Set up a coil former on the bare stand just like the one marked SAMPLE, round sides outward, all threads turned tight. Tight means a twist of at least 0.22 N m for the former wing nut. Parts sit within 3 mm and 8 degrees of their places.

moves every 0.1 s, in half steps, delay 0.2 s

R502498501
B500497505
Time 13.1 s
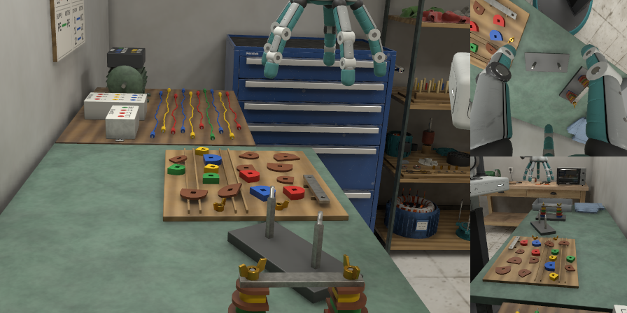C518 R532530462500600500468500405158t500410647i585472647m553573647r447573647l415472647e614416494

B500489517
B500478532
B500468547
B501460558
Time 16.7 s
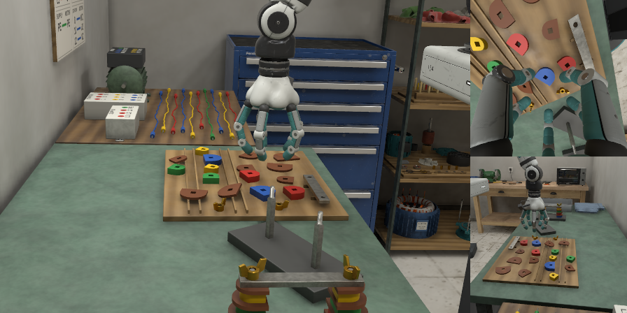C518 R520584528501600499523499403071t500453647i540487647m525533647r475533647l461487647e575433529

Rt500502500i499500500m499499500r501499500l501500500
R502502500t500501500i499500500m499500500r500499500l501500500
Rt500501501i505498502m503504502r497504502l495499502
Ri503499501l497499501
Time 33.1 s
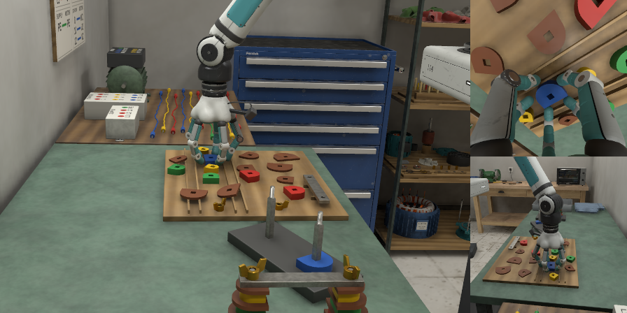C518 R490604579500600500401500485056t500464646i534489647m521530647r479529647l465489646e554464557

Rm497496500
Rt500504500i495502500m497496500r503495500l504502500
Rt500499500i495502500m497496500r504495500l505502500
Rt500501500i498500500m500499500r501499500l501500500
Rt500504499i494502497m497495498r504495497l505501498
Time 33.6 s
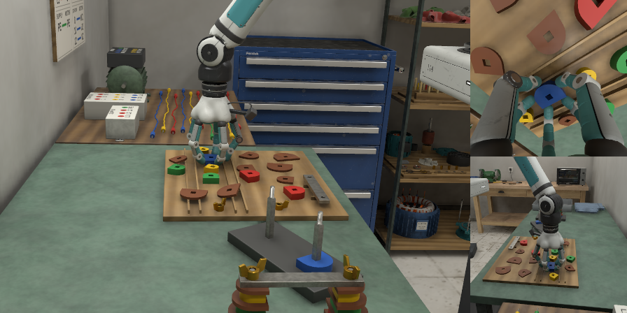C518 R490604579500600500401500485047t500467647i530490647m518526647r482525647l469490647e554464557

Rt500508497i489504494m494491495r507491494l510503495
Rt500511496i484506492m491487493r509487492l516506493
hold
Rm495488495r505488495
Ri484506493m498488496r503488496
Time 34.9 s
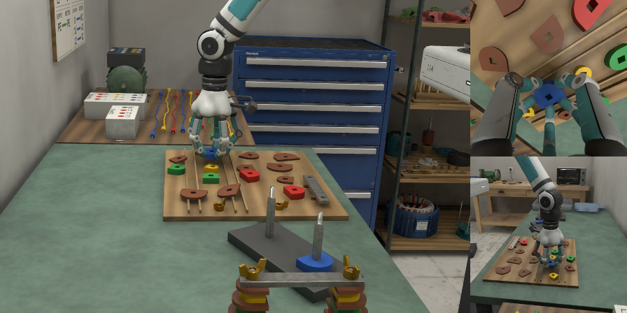C518 R491599579500600500401500485039t500470646i529490646m514523645r487522645l471490646e555462557

R500472500
R502482500m501487495r499486495l515507493
hold
hold
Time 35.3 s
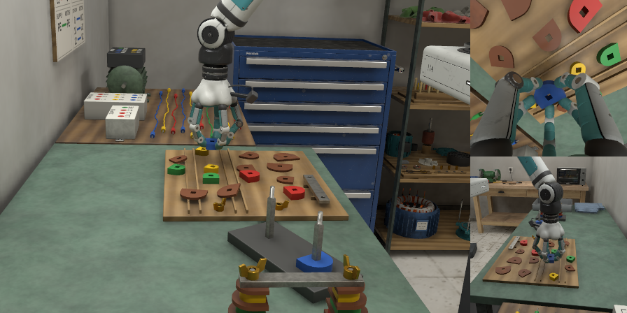C518 R490594579500600500401500485039t500470646i529490646m514523645r486522645l471490646e558458556

Rm502486496r499486496l514507494
R500496500
R501480498500496500500
R503462493500490500500t500510496m503486496r498486495l515507493
R508438480500480500500
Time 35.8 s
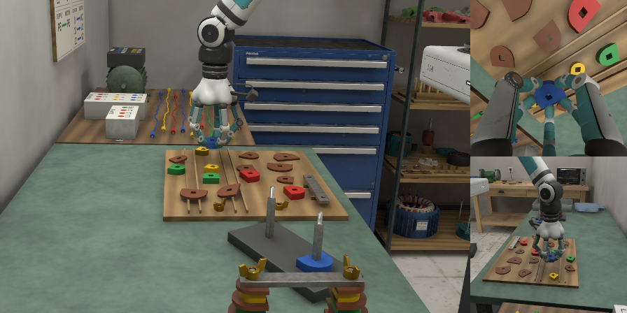C518 R490593579500600500401500485040t500470646i529490646m514523645r486522646l470490646e558457556

R514418462500468500500
R519414438500458500500
R523422421500452498500
R526438408500446498500
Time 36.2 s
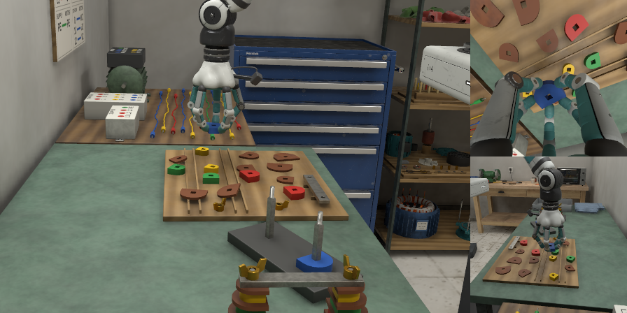C518 R492581574500600500405500470040t500470646i529490646m514523645r486522646l470490646e563448552

R528452399500442498500
R528466397500440498500
R528478399500440498500
R528488401500440498500
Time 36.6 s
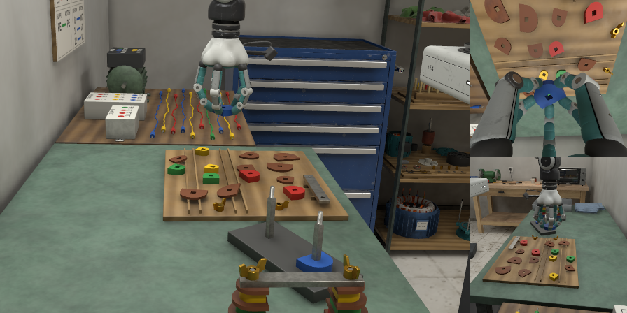C518 R497567555500600500424501435040t500470646i529490646m514523645r486522646l470490646e572437541

R528494401500440500500
R528498401500440500500
R528498401500440498500
R528498399500440498500
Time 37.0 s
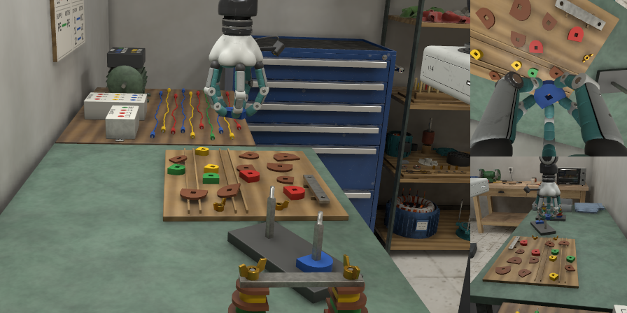C518 R503564532500600502462502408040t500470646i529490646m514523645r486522646l470490646e577432531

R529498395498440500500
R530498392498440500500
R530498392500442498500
R530498392500448500500
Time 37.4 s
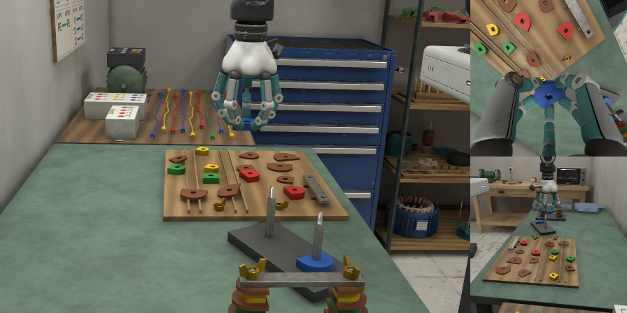C518 R509564509500600502507502400040t500470646i529490646m514523645r486522646l470490646e581430522

R529498395498456500500
R528498407498464500500
R522498425500474498500
R515498451500484498500
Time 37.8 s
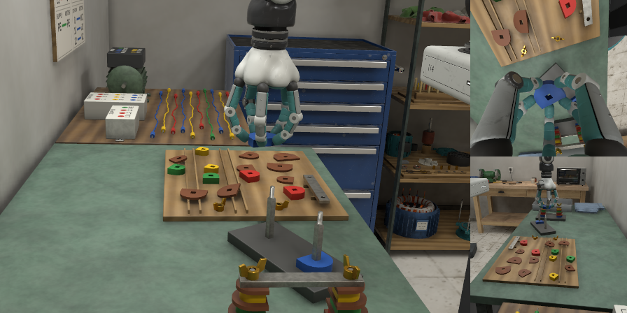C518 R515564485499600503546503411040t500470646i529490646m514523645r486522646l470490646e583430512

R509498475498492500500i485508493m502486495
R504498493
hold
hold
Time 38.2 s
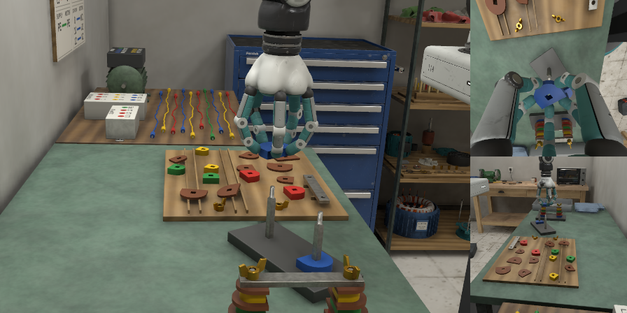C518 R518564473499600503558503419040t500470646i529490646m514523645r486522646l470490646e584431507

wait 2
R503498503
R503498505
hold
Rt500511495l516508492
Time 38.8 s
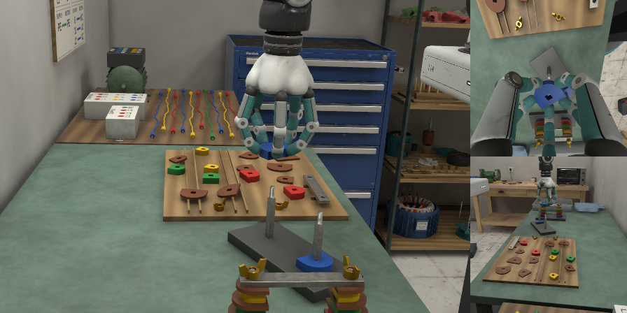C518 R518564473499600502558502419040t500470646i529490646m514523645r486522645l470490646e584431507

hold
R500500502
R502516508i485509493l515507493
R501534512
R502542510
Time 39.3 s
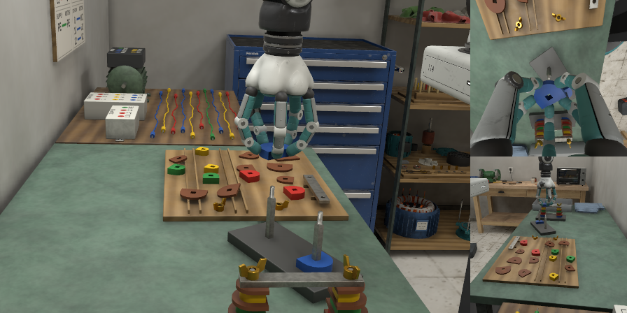C518 R518565473499600502558502418040t500470646i529490646m514523645r486522646l471490646e584431507

R501542506
R501536504
R503528503
R503524503
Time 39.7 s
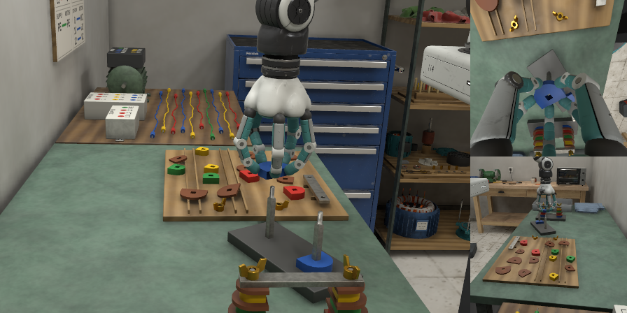C518 R518574475500600503558502418040t500470646i529490646m514523645r486522646l471490646e580435505

R502520501
R500520502
R501522504
R503522503
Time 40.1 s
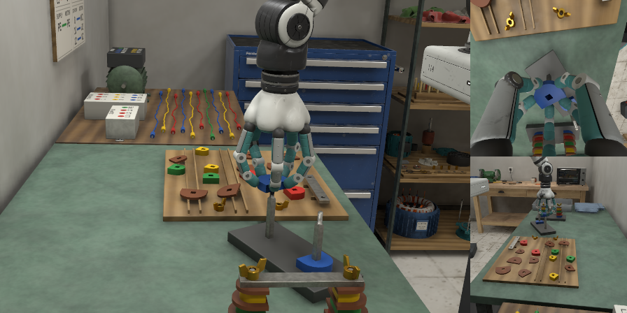C518 R518580475499600502558502418040t500470645i529490646m514523645r486522645l471490646e577438504

R503524503
R500532502
R503544503
R501546506i484508492m502486496r499486496l514508493
